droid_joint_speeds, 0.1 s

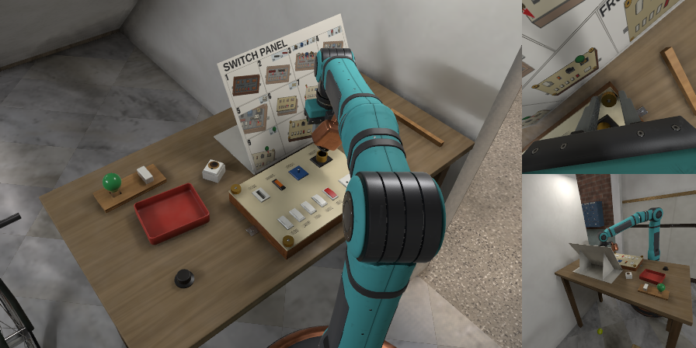R joints 51 -2 109 0 73 167, 413 -443 895, 0 0 -100, -63 -78 0, 35. Base. Camera -13 387 1710, 42 -55 -72, -78 -62 2

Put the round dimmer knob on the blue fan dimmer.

[-0.17, -0.22, 0.04, 0.00, 0.18, -0.11, 0.58, 0.000, 0.000, 0.00]
